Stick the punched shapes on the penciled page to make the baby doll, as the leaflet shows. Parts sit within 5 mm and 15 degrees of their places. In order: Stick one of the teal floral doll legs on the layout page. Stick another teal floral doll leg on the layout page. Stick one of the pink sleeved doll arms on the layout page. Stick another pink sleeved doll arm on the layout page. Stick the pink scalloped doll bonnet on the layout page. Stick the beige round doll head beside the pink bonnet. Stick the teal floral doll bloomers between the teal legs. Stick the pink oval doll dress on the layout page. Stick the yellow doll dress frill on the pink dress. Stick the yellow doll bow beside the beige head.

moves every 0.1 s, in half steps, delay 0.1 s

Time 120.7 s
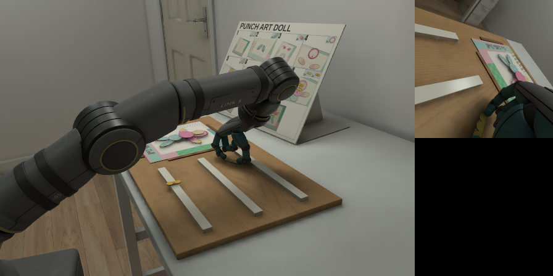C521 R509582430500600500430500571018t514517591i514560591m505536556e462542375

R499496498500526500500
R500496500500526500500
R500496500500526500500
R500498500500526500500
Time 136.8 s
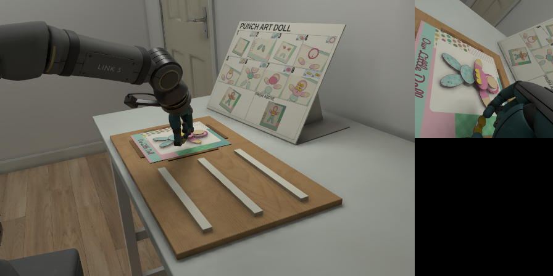C521 R484575447499600500522500597013t514521590i514557591m505537555e427513368

R504498557502458499500
R505500559502458499500
R505500559502460499500
R505500559502460499500
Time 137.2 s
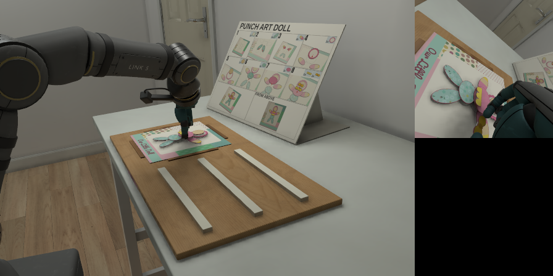C521 R484575457500600500495500600013t514521590i514557591m505537555e438519374

R503500555503460501500
R503500550501462502500
R503500540500470500500
R503500529500480500500
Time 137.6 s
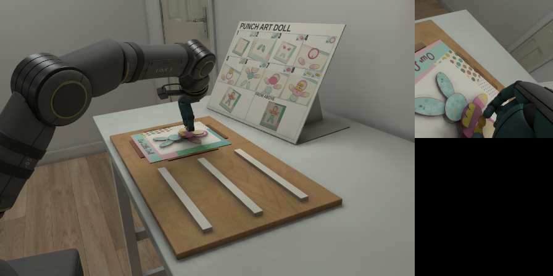C521 R485575468499600500471500596013t514521590i514557591m505537555e447530384

R502500514502490499500
hold
hold
hold
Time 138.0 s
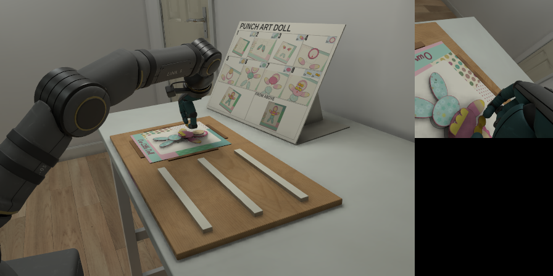C521 R485575471500600500464499593013t514521590i514557591m505537555e449532386

hold
hold
R499498498
hold
hold
R501498497
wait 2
R499506498i501495498m500501499
R499512498i501496498
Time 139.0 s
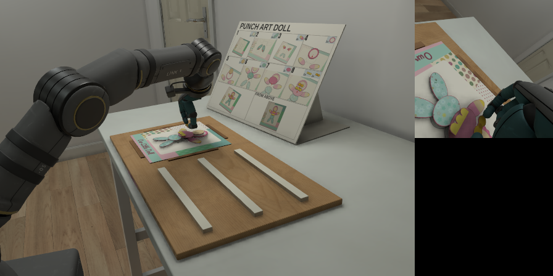C521 R485575470500600500464499593013t514521590i514557591m505537555e448532386

R500518500
R500516500t500501500i501496499m500500501
R500514500i500497499
R499508498
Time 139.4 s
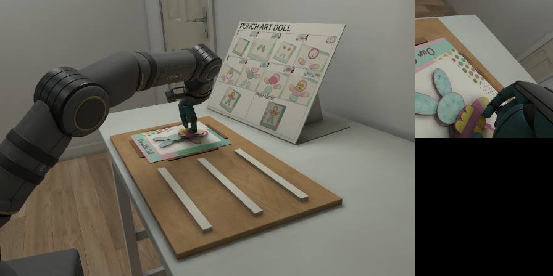C521 R485579471500600500464499593014t514521591i515557591m505537555e449532385

R499506498
Rm500500501
Rt499500499
hold
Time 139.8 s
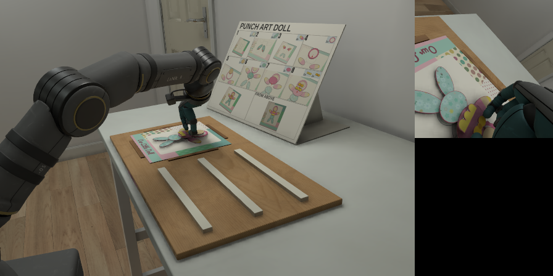C521 R485579471500600501464499593014t514520591i514557591m505537556e449532385

hold
Rt500501500i500499500
Ri500500501
Rt500499500i500501500
Rt500498500i500502500
Rt500497500i500503500
Rt499496500i499504500
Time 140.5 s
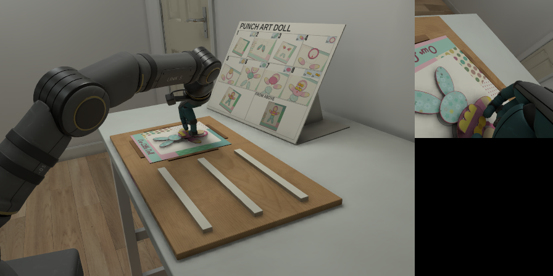C521 R485580471500600500464499593016t514519590i514558591m505537556e449532385

Rt499494501i499505500m500500502
Rt499495500m500499504
Rt500499500m500499504
Rm500500504
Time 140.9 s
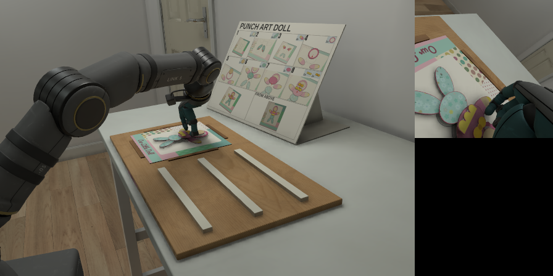C521 R485580471500600500464499593023t513514591i513563592m505536560e449532385

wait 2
Rm500500501
R502496499
R502492499
R501488497
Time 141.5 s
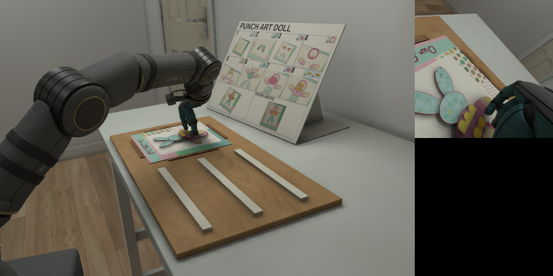C521 R485579471500600501464499593022t513515591i513563592m505537562e449532385

R499488498
hold
hold
hold
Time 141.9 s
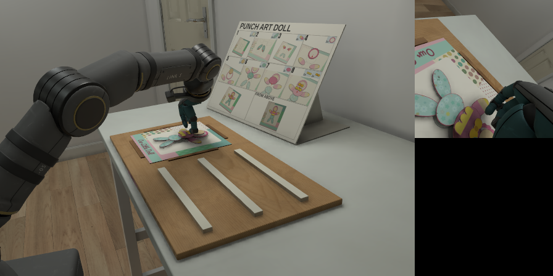C521 R485578471500600500464499593022t513515591i513563592m505537562e449532385

R507496480492500497500
R513496462487500495500
R514498462487500495500
R510502472
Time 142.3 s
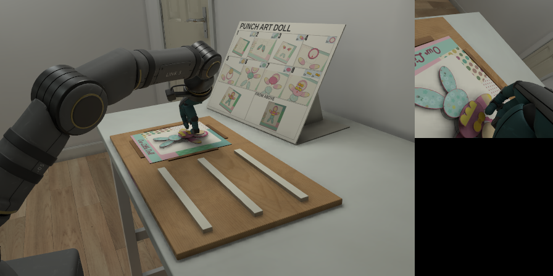C521 R486577466502600495465506593022t513515591i513563592m505537562e448531384

R505508487
R501508493
R501506497
hold
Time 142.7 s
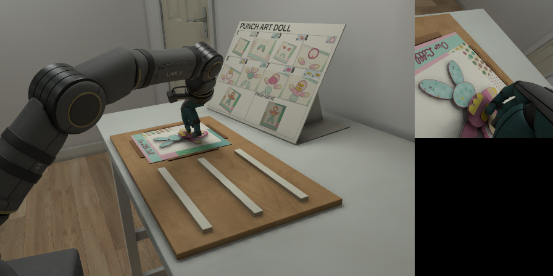C521 R487579464503600494465507593022t513515591i514563591m505537562e448530384

R500492500
R499482498
R499482498
R501488497
hold
